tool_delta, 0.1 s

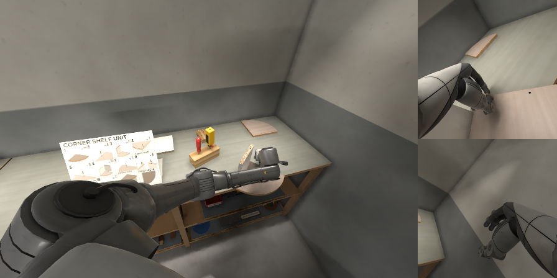R 598 242 308, 36 80 49, 37 -60 71, 48, tips 13 18 134, 25 83 135, 7 82 135, -12 83 131. L 306 676 566, 1 100 7, -16 7 -98, 0, tips 18 -41 122, 19 -60 124, 7 -49 68, -11 -47 60. Base. Head 31 40. Camera 713, 0 64 77, 100 0 0

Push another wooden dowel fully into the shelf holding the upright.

R500500500500500500499t500500500i500500500m500500500 L502500498499500501501t499494498i501506497m500500500r500500500 B500500500
